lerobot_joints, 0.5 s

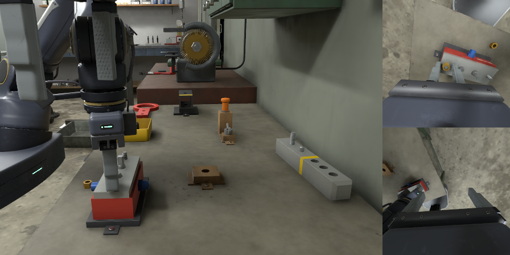R joints -14 28 -13 63 -14 90 3, 530 -252 273, 0 0 -100, 0 -100 0, 110. L joints -25 56 20 77 -35 68 -92, 465 -91 80, 0 0 -100, -50 87 0, 28. Torso joints 434. Camera 722 -527 313, -25 93 -28, 97 26 -1
{"right_j1.pos": -14.3, "right_j2.pos": 28.5, "right_j3.pos": -13.2, "right_j4.pos": 63.1, "right_j5.pos": -13.7, "right_j6.pos": 90.0, "right_j7.pos": 2.7, "right_grip.pos": 100, "left_j1.pos": -25.3, "left_j2.pos": 55.7, "left_j3.pos": 20.4, "left_j4.pos": 77.2, "left_j5.pos": -35.1, "left_j6.pos": 67.5, "left_j7.pos": -92.0, "left_grip.pos": 25, "t1.pos": 433.8}

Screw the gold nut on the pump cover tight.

{"right_j1.pos": -14.3, "right_j2.pos": 28.5, "right_j3.pos": -13.2, "right_j4.pos": 63.1, "right_j5.pos": -13.7, "right_j6.pos": 90.0, "right_j7.pos": 2.7, "right_grip.pos": 100, "left_j1.pos": -33.8, "left_j2.pos": 54.0, "left_j3.pos": 5.8, "left_j4.pos": 77.3, "left_j5.pos": -22.6, "left_j6.pos": 63.6, "left_j7.pos": -31.3, "left_grip.pos": 25, "t1.pos": 433.8}
